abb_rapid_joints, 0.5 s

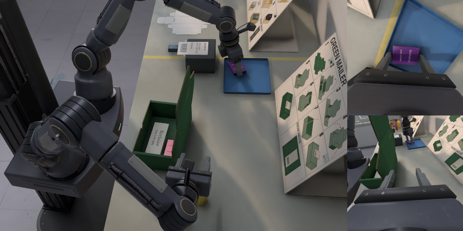R joints 1 38 -29 77 59 99 -126, 516 -193 146, -1 94 -34, 100 1 0, 58. L joints -7 36 -27 82 -8 49 17, 565 349 20, 19 9 -98, 46 -89 1, 76. Torso joints 395. Base. Camera 656 -811 1039, -19 64 -74, 97 22 -6
T_ROB_R: MoveAbsJ [1.0,37.6,-28.9,77.3,59.4,99.1,-126.1], vmax, fine, tool0;
T_ROB_R: g_MoveTo 58.4;
T_ROB_L: MoveAbsJ [-7.4,35.7,-27.0,81.8,-8.2,49.0,17.4], vmax, fine, tool0;
T_ROB_L: g_MoveTo 75.8;
Set_torso [395.4];
Set_base [0.0,0.0,0.0];

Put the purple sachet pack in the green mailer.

T_ROB_L: MoveAbsJ [-7.3,35.7,-26.9,81.8,-8.2,49.0,17.4], vmax, fine, tool0;
T_ROB_L: g_MoveTo 65.5;
